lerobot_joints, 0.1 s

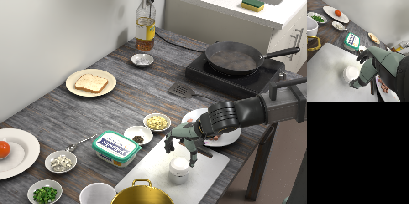R joints 49 79 60 65 -34 -60 65, 383 -497 99, 0 0 -100, -20 -98 0, 70, tips 15 5 124, 24 90 125, 6 89 125, -10 40 61. Torso joints 652. Camera 1225 -100 970, -69 -41 -59, -54 84 5
{"j1.pos": 48.5, "j2.pos": 79.0, "j3.pos": 59.7, "j4.pos": 64.9, "j5.pos": -33.7, "j6.pos": -59.7, "j7.pos": 65.3, "grip.pos": 73, "thumb_x.pos": 15.3, "thumb_y.pos": 4.6, "thumb_z.pos": 124.2, "index_x.pos": 23.9, "index_y.pos": 90.3, "index_z.pos": 125.3, "middle_x.pos": 6.2, "middle_y.pos": 89.5, "middle_z.pos": 125.3, "ring_x.pos": -10.1, "ring_y.pos": 40.3, "ring_z.pos": 61.5, "t1.pos": 651.9}

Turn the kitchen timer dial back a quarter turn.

{"j1.pos": 48.6, "j2.pos": 83.6, "j3.pos": 56.7, "j4.pos": 61.9, "j5.pos": -32.3, "j6.pos": -63.4, "j7.pos": 62.4, "grip.pos": 80, "thumb_x.pos": 15.3, "thumb_y.pos": 1.1, "thumb_z.pos": 124.2, "index_x.pos": 23.9, "index_y.pos": 95.0, "index_z.pos": 125.3, "middle_x.pos": 6.4, "middle_y.pos": 94.4, "middle_z.pos": 125.3, "ring_x.pos": -10.1, "ring_y.pos": 40.0, "ring_z.pos": 64.8, "t1.pos": 651.9}
